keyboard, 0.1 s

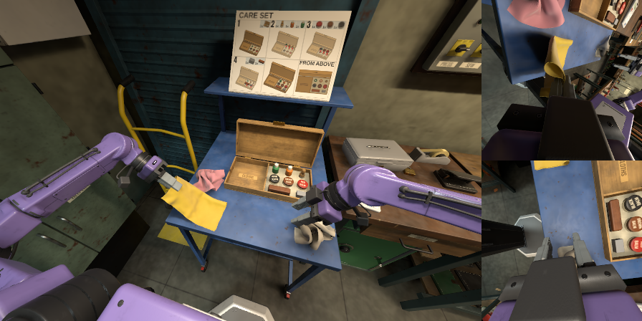R 171 451 239, -48 87 13, 25 -1 97, 43. L -225 457 342, 68 71 -18, 69 -70 -18, 6. Base. Camera 1411, 0 69 72, 100 0 0

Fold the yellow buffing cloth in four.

L> d5 r7 s1 i1 j3 x6
